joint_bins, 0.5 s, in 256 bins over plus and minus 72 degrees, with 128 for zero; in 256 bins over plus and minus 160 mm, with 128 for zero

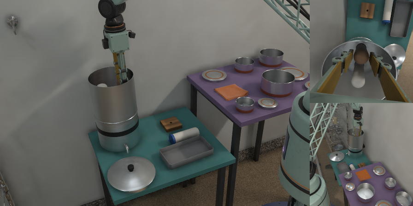R joints -1 45 93 0 42 132, 870 13 326, -1 0 -100, -75 66 0, 56. Torso joints 152. Base. Camera 111 1046 983, 42 -74 -53, -88 -47 -6

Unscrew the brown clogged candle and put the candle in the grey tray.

128 130 128 128 126 155 24 128 128 128 128
